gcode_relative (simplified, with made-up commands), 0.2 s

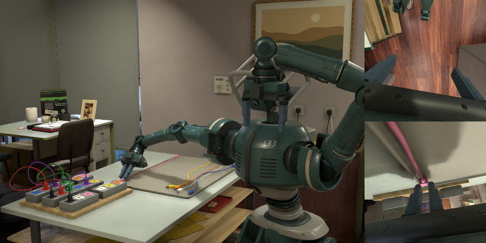R 148 -758 29, 74 28 -62, -36 93 0, 14. L 304 178 412, 0 0 -100, 0 100 0, 110. Base. Camera 1267 926 633, -65 -74 -17, -75 67 -1

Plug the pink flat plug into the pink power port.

T1 G91 G1 X9.5 Y3.5 Z18.1 A-0.8 B2.6 C2.1 S0.2
